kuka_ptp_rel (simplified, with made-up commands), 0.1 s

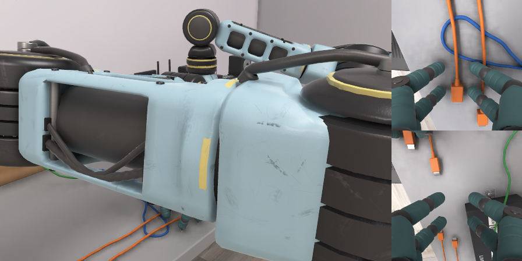R joints 79 1 -58 55 61 -108 41, 569 -28 111, 0 -1 -100, 100 8 0, 28, tips 19 -22 131, 19 22 131, -19 23 131, -19 -22 131. L joints 91 30 -100 96 90 -80 -109, 472 87 15, 0 0 -100, 100 8 0, 29, tips 19 23 131, 19 -22 131, -19 -23 131, -19 23 131. Torso joints 578. Base. Camera -13 415 369, 76 -56 -32, -59 -81 0

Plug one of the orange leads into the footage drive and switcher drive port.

R: GRIP(28.1)
L: GRIP(22.1)
L: SET_thumb({thumb_x 0.0, thumb_y -5.1, thumb_z -0.5})
L: SET_index({index_x 0.0, index_y 5.2, index_z -0.1})
L: SET_middle({middle_x 0.0, middle_y 5.4, middle_z -0.1})
L: SET_ring({ring_x 0.0, ring_y -5.5, ring_z -0.1})
